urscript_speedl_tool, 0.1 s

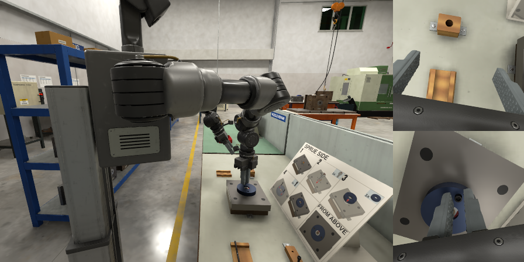R 228 418 756, 0 100 0, 81 0 58, 16. L 205 343 988, 57 82 -8, -13 -1 -99, 98. Base. Camera 515, 0 23 97, 100 0 0

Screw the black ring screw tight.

speedl(in_tool([0.003, -0.001, -0.008, -0.01, 0.00, -1.98]), a=5) # right
rq_move(255) # right
speedl(in_tool([0.000, 0.000, 0.000, 0.00, 0.00, 0.00]), a=5) # left
rq_move(27) # left
set_base([0.000, 0.000, 0.00])
